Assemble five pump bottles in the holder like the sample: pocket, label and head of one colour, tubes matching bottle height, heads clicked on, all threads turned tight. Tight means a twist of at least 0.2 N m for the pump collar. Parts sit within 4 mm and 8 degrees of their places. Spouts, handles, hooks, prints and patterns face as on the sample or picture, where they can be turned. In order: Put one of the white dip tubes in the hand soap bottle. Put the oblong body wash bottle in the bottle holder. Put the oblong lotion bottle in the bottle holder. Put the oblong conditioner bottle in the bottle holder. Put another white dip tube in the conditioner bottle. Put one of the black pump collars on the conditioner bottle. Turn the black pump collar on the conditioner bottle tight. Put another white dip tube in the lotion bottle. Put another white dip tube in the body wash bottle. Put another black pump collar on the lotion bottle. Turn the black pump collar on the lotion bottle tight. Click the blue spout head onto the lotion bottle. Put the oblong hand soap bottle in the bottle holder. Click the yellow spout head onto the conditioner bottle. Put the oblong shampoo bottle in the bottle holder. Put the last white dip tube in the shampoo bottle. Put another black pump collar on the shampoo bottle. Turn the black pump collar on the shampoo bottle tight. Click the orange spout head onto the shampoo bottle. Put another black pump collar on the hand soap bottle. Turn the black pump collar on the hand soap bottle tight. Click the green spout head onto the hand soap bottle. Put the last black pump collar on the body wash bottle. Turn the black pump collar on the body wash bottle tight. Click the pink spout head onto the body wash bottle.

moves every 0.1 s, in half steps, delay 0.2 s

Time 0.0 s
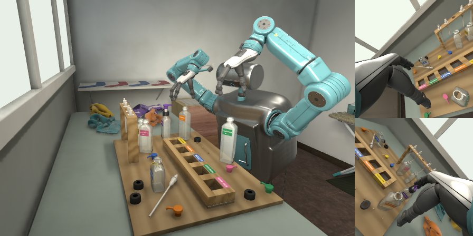C516 R510556530500600500414500450096t515488623i521606624m504606625e499532604 L548531442500600500586500550096t515512623i521394624m504394625e614528419

hold
R502496501 L500496500
R502486501e495496494 L502486501e488496496
R503474502e493490490 L505474504e482490497
R504464501499500502500e496480489 L505464504499500502500e486480499
R502456501e499474492 L503456502e488472503
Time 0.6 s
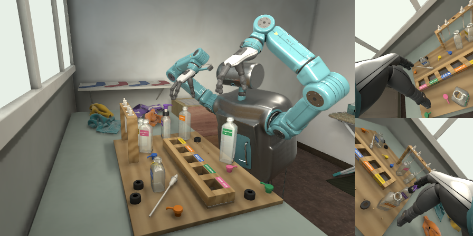C516 R510554530500600500414500450096t515488623i521606624m504606625e499532604 L548529442500600500586500550096t515512623i521394624m504394625e613528419

R502446501e503466492 L502446501e487464507
R502448501e505464494 L502448501e490460510
R500452500e506464495 L500452500e497460510
R500458500e507468498 L500458497e504462508
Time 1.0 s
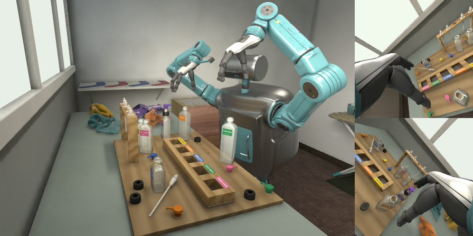C516 R511544531499600499414499450096t515488623i521606624m504606625e499526602 L549519443499600500586501551096t515512623i521394624m504394625e610522420

R500460500e506468499 L500458500e504462508
R500458500e506466499 L500458500e502460507
R500456500e507464500 L500456500e504460508
R500456500e508464499 L500456500e503460510
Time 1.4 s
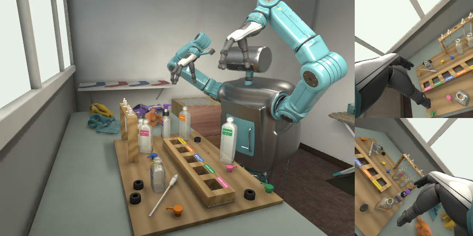C516 R511535531499600500414499450096t515488623i521606624m504606625e500519601 L549509443499600500586501550096t515512623i521394624m504394625e610513422

R498460499e507466498 L498460499e501462508
R498460499e506466499 L498460499e502462507
R498456499e507464498 L498456499e502460507
R500454500e507464498 L499454502e501458508
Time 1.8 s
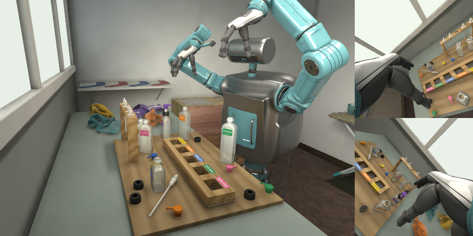C516 R510525531499600500414499450096t515488623i521606624m504606625e502512601 L549501443500600500586501551096t515512623i521394624m504394625e610505424

R498456499e507466498 L498456499e501460508
R498464499e506468499 L498464499e502464507
R498464499e504470498 L498466499e502464507
R498462499e502472494 L498462499500500500500e500464507
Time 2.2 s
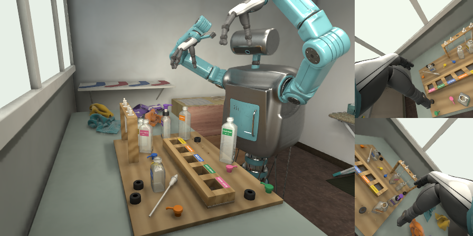C516 R510516531499600500414499450096t515488623i521606624m504606625e503504601 L549491442499600500586501551096t515512623i521394624m504394625e611496426

R498464499e502474494 L498464499e501464506
R498474499501500498500e501478496 L496474499e504470501
R498488499e498492493 L497488498e504482498
Re495504494 L497496498501500498500
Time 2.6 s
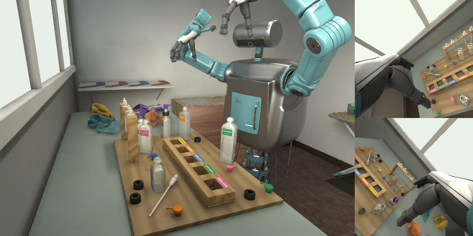C516 R510509530500600500414499450096t515488623i521606624m504606625e504498600 L548484442500600500586500550096t515512623i521394624m504394625e611489427

hold
R498498499 L499498502500500500500
hold
hold
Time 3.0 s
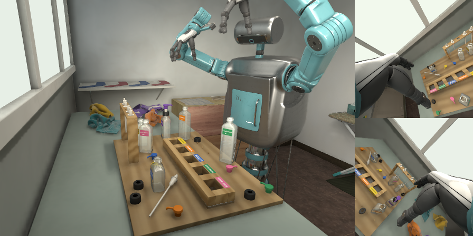C516 R510508530500600500414500450096t515488623i521606624m504606625e503498599 L548483442501600500586499551096t515512623i521394624m504394625e611487427

R496504509500498500500 L506510495502502501500e517506491
R490512523498496499500e502510540 L516526489503504502500e536514480
R481524541494492498500e508518579 L530550480505508504500e568526467
R475534559492488497500e516530608 L542570474508512503500e592540459
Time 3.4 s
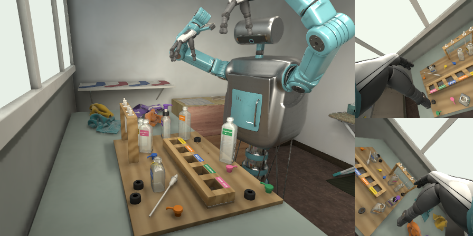C516 R509509531500600500414500449096t515488623i521606624m504606625e503498599 L549485441500600501587500550096t515512623i521394624m504394625e612487426

R468542571492486494500e521550617 L550584471509516504500e597558459
R464548576490484493500e529564613 L552588469509516504500
R462550579490484493500e539570608 L551590466510516503500
R464548580492484494500 L551590466510516503500
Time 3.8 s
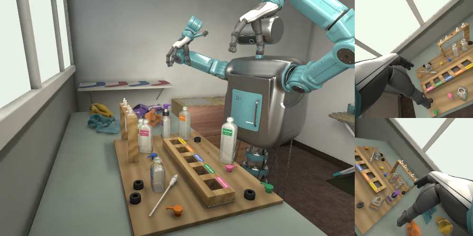C516 R503517544504600495419500442096t515488623i521606624m504606625e506504619 L557500436497600506591501542096t515512623i521394624m504394625e629495418

R465548579493484492500 L551590466510516503500
R463548578493484492500 L551590466510516503500
R464546573493484492500 L550586468510516503500
R469540567494486495500 L546580470509514502500
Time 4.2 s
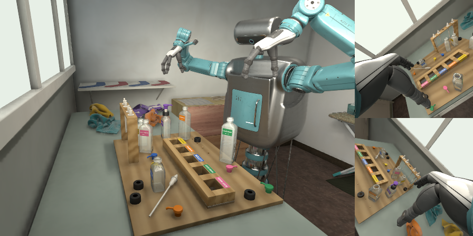C516 R496527560510599489426500432096t515488623i521606624m504606625e516518640 L568519430495599513595500531096t515512623i521394624m504394625e648512414

R477530550495490496500 L534560478507510500500
R484518531497494498500 L521538486504506501500
R492510514 L509518492
hold
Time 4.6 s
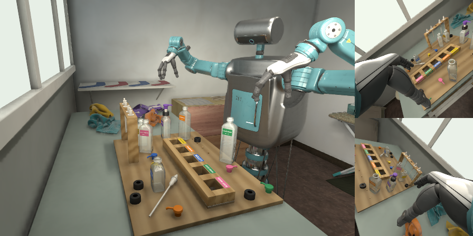C516 R491534572515598486433500426096t515488623i521606624m504606625e529523652 L576534425495598520598500522096t515512623i521394624m504394625e664522418

L500500500501500498500
hold
hold
B501503499
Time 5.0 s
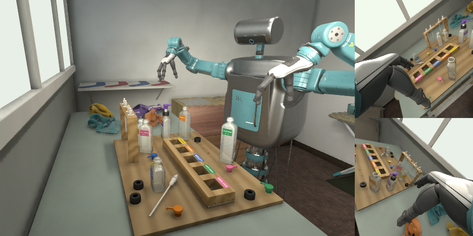C516 R490535573515598486433499425096t515488623i521606624m504606625e530523653 L577535424496598520598500521096t515512623i521394624m504394625e667523419

B505511494
B512522488
B518534482
B522544478
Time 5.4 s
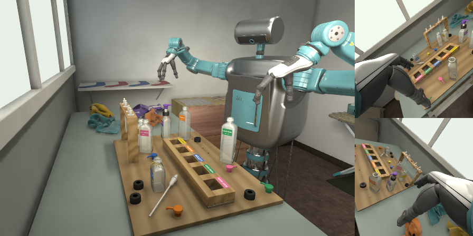C516 R491535572515598485432499426096t515488623i521606624m504606625e531523652 L576535422496598520598500520096t515512623i521394624m504394625e666523417

B526550474
B528554472
B529555471
B528553472
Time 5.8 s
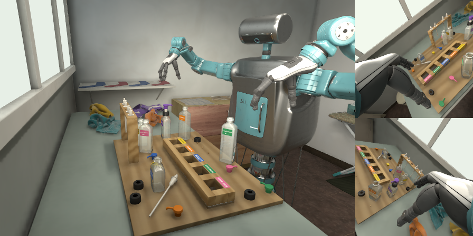C516 R493535559514598484427499431096t515488623i521606624m504606625e539523638 L568535403497598521599500513096t515512623i521394624m504394625e658523394

B526549474
B522542478
B517533483
B511523488
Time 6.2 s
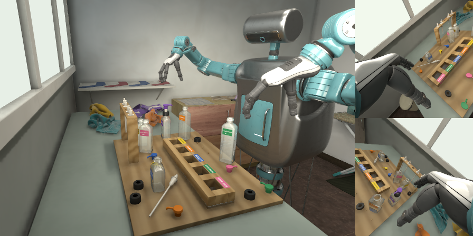C516 R495535543513598484422500437096t515488623i521606624m504606625e547523618 L557535381499598521600500505096t515512623i521394624m504394625e645523365

B505511494
hold
hold
hold
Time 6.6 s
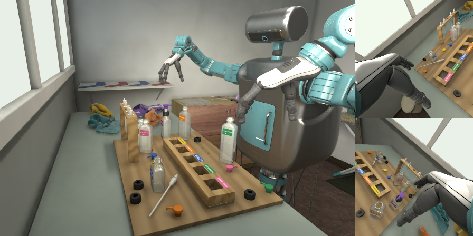C516 R496535537512598483420500440096t515488623i521606624m504606625e551523608 L552535373500598521600500502096t515512623i521394624m504394625e639523352

hold
hold
hold
hold
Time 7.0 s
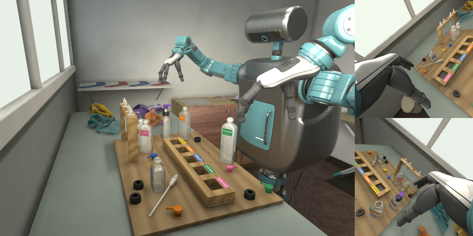C516 R496535538512598483420500440096t515488623i521606624m504606625e551523609 L553535374500598521600500502096t515512623i521394624m504394625e639523352

E492493
E478480
E468471
E473475
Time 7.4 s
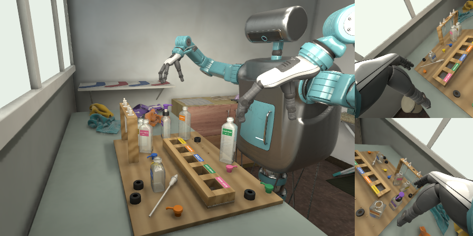C516 R496535538512598483420500440096t515488623i521606624m504606625e551523608 L553535374500598521600500502096t515512623i521394624m504394625e639523352

hold
hold
hold
hold
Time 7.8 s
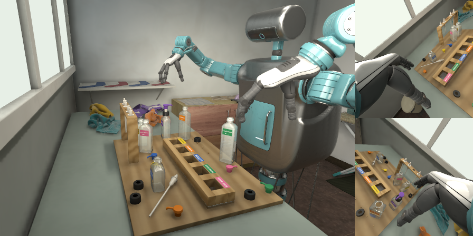C516 R496535538512598483420500440096t515488623i521606624m504606625e551523608 L553535374500598521600500502096t515512623i521394624m504394625e639523352

hold
hold
hold
hold
Li501500500m501500500
Li502500500
Lm502500500
Li502500500
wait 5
Ri501500500m501500500
Ri502500500
Rm502500500
hold
Ri501500500
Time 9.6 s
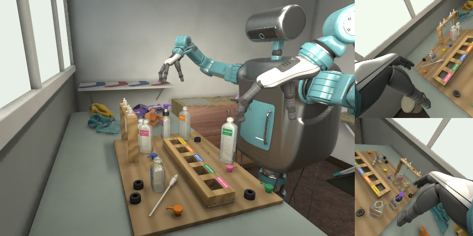C516 R496535538512598483420500440096t515488623i523605624m505606625e551523608 L553535374500598521600500502096t515512623i524395624m506394625e639523352

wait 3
Li499499500m500505500
Li496499500m499529496
Li493500500m499554477
Li493501500m500554460
Lm501533454
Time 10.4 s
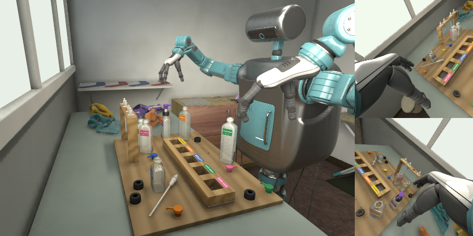C516 R496535538512598483420500440096t515488623i524605624m506606625e551523608 L553535374500598521600500502094t515512623i522394624m506411624e639523352

Lm501512474
Lm501503490
Lm500501495
Lt500498501i499502501
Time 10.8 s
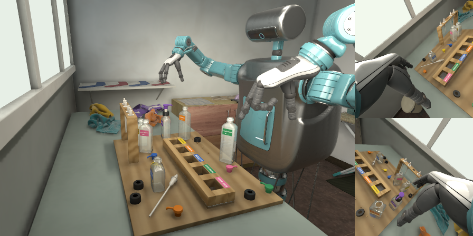C516 R496535538512598483420500440096t515488623i524605624m506606625e551523608 L553535374500598521600500502071t515512623i516395624m506456579e639523352

L493508508498502499500t500493501i499507501
L483518517494504498500t500488501i499511501
L467534533489508496500t500487501i500513501
L455548546485512495500t500489500i500513500
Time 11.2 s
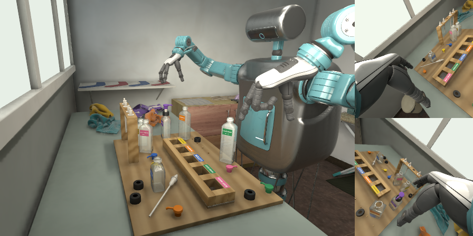C516 R496535538512598483420499440096t515488623i524605624m506606625e551523608 L552536375500598520600499501066t515509624i515400625m506457574e639523352

L444558557483514494500t500494499i500512500
L440564562480514495500t500497498i500511500
L440566564479516495500t500493500i500512500
L440566564479516495500t500488500i500512500
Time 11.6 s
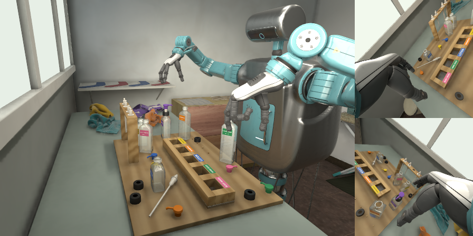C516 R496535538512598483420500440096t515488623i524605624m506606625e551523608 L542547385506599509600495493044t515496625i515416625m506457574e628521350

L439564561480514497500t500488500i500512500e401498510
L440564562480514497500t500490500i500505500e398498520
L440564562479516499500t500491500i500506500
L440566564479516499500t500490500i500504500
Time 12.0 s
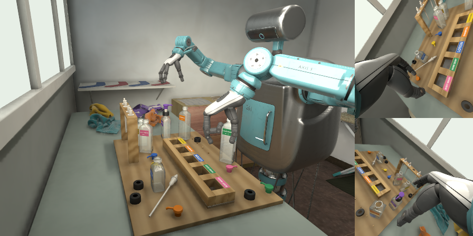C516 R496535538512598483420500440096t515488623i524605624m506606625e551523608 L529561397509599492598489483026t515485624i515430626m506457574e608521351

L440568562479516499500t500497500i500502500
L440566562477516498500t500491498i501512497m500500499
L442566563477516498500t500499500i500502500m500499500
L442566563479514499500t500497499i500503499e412518565
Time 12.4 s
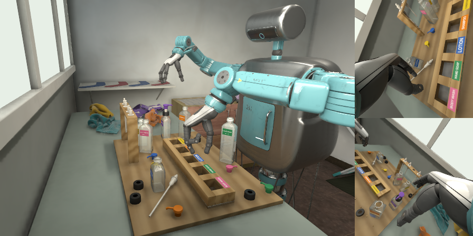C516 R496535538512598483420500440096t515488623i524605624m506606625e551523608 L517574410509597476595484474016t515476625i515433626m506457574e586523358

L445564561480514502500t501486496i502512496m500500498e421518568
L447558556482514502500t500498500i500497500m500500501
L460544541487512502500t501493499i501505499m500500499
L476530528491508501500t499506503i498490503m500500502
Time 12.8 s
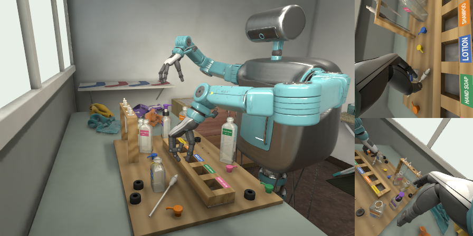C516 R496535538512598483420500440096t515488623i524605624m506606625e551523608 L505588422507592460592479467002t516467622i517444623m506456573e567527372

L487514512
Lm500500501
L500500500500500500500t500502500
Li500499500
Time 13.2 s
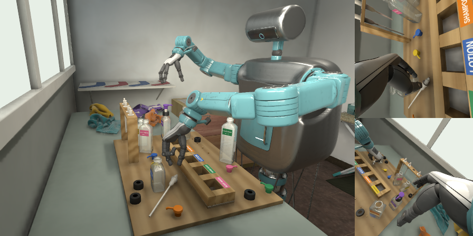C516 R496535538512598483420500440096t515488623i524605624m506606625e550523608 L500593427504589455591477464009t515471625i515436625m506456575e560530380

hold
L501506496
L501518492
L500534487
L501544484
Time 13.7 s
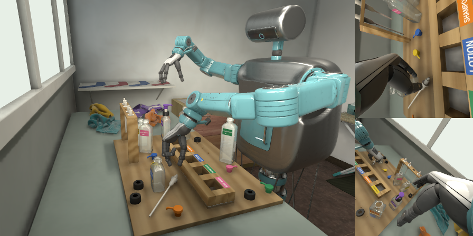C516 R496535538512598483420499440096t515488623i524605624m506606625e551523608 L500594427504589455590477464011t515472624i515435625m506456575e560531380

L501546484502502501500
L500536487
L501524492
L501510498
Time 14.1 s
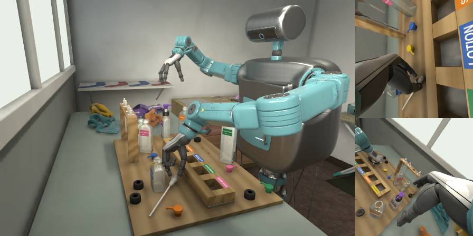C516 R496535538512598483420500440096t515488623i524605624m506606625e551523608 L500603423504590456590478463011t515472624i515435625m506456575e561535378

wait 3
Lt500498500i500502500
Lt500495500i500505500
Lt500495500
Lt500495500i501506500
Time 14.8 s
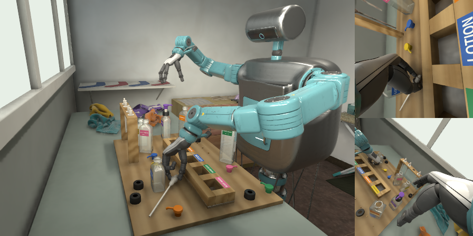C516 R496535538512598483420500440096t515488623i524605624m506606625e551523608 L500605423504590456590478463011t515472624i515435625m506456575e562537378

Lt500495500i501506500
Lt500495500i501504500
Lt500499499
Lt501495498i501506498m500500499
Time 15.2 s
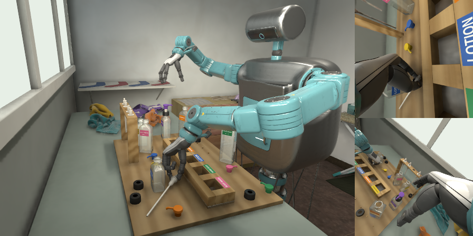C516 R496535538512598483420500440096t515488623i524605624m506606625e551523608 L500605423504590456590478463003t515467625i516441626m506456574e562537378

Lt501490497i501511496m500500497
Lt501486496i502514495
Lm500500497
L500488500m500500497
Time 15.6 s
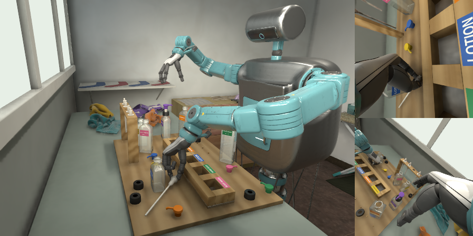C516 R496535538512598483420500440096t515488623i524605624m506606625e551523608 L500605423504590456590478463001t515466624i516443626m506456573e562537378

L502472501501500498500i502514495m500500497
L511448506510502497500m500500497e506466487
L521426514521504495500
L530414517530504492500m500500497
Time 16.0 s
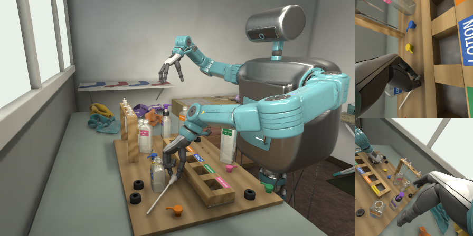C516 R496535538512598483420500440096t515488623i524605624m506606625e551523608 L500602423504590456590478463001t515465624i516443626m506456570e562536378

L536414519534504488500
L535414521536506487500
L535414521536506487500m500500497
L535414521536506487500
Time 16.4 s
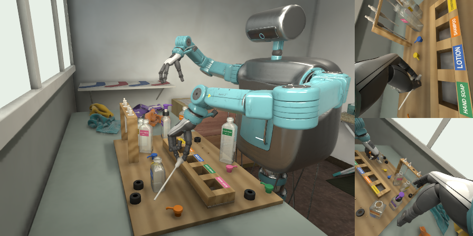C516 R496535538512598483420499440096t515488623i524605624m506606625e551523608 L506586427508596473588481456001t515465624i516443626m506456567e567528371

L535414521535506485500
L535414523535506485500m500499498e520480486
L535416523535506485500e517482489
L535418521533506484500e514488490
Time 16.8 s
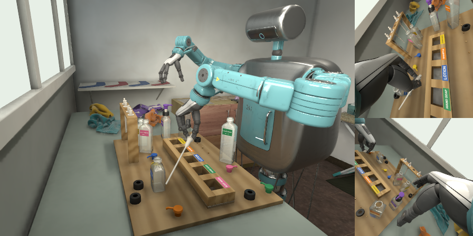C516 R496535538512598483420499440096t515488623i524605624m506606625e551523608 L514568432517599498584485448001t515465624i516443626m507456564e573525366

L535418521534506482500e508492494
L538420524534506482500e508494494
L540424526534506480500
L545428530533506480500
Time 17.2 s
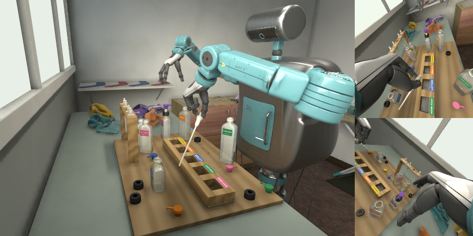C516 R496535538512598483420500440096t515488623i524605624m506606625e551523608 L522550438528594521580489441001t515465624i516443626m507455563e577522364

L546430531533506480500
L550434534533506480500
L551436537533506480500
L553438537531506479500
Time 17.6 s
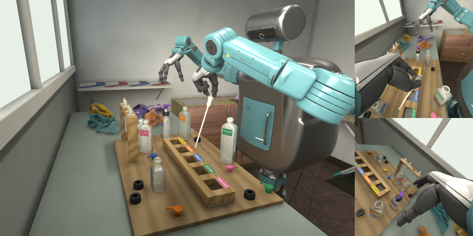C516 R496535538512598483420500440096t515488623i524605624m506606625e551523608 L531534445541582541576494436001t515465624i516443626m507455563e578522363

L555440538531506477500e503502499
L555442538531506477500
L551444535529506478500
L539456528521506482500
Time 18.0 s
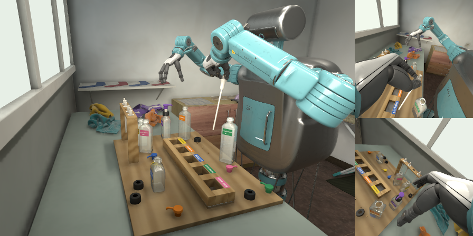C516 R496535538512598483420499440096t515488623i524605624m506606625e551523608 L543520453554563555573497431001t515465624i516443626m507455563e578523362

L525470519515504488500
L513486511
L506496502503500497500
hold
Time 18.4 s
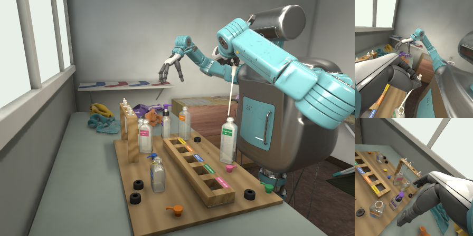C516 R496535538512598483420500440096t515488623i524605624m506606625e551523608 L552510459563547562570500429001t515465624i516443626m507455563e578524363

L498500499
hold
hold
L500504500503500499500
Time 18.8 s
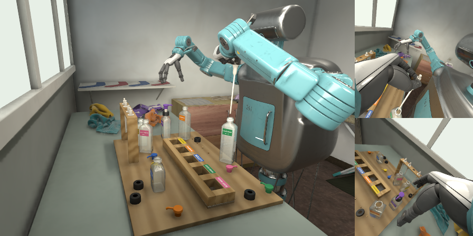C516 R496535538512598483420500440096t515488623i524605624m506606625e551523608 L552509460564545562570500429001t515465624i516443626m507455563e578524363

L498508499503500497500
L498512499503500497500
L497510501503500497500
L499506502
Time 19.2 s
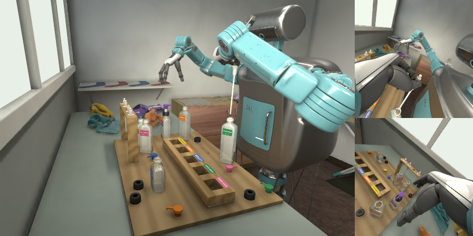C516 R496535538512598483420500440096t515488623i524605624m506606625e551523608 L552510460565543563570500429001t515465624i516443626m507455563e578525363

hold
hold
hold
L498512499499500497500
L496526501
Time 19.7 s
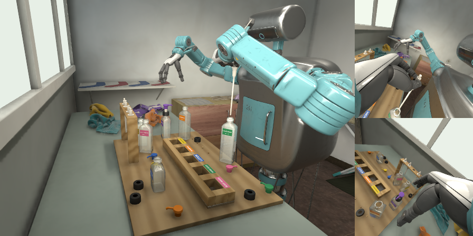C516 R496535538512598483420499440096t515488623i524605624m506606625e551523608 L552511460565542564570500429001t515465624i516443626m507455563e578527362

L497540501
L499552502e513522492
L500570500
L500582500
